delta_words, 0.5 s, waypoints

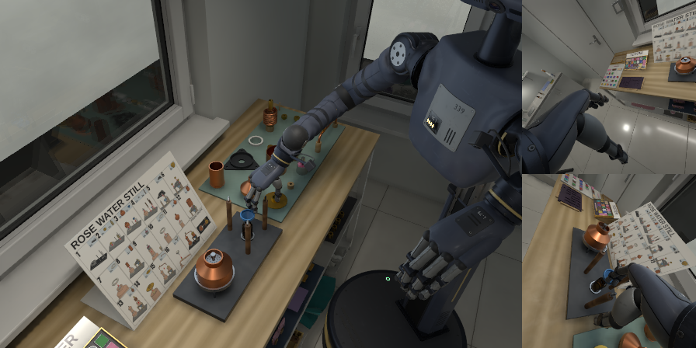R 28 940 925, 0 100 -4, -85 -2 -52, 68, tips 15 4 125, 24 87 126, 6 88 126, -10 41 61, -22 40 55. L 280 557 410, 0 100 0, 94 0 33, 96, tips 15 12 123, 21 -106 124, 4 -106 125, -13 -107 122, -28 -104 102. Base. Camera 1077, 1 66 75, 100 -2 0

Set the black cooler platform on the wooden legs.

R right 0 open 28t500483498i500518499m500518499r500500504l500500505 B500500500
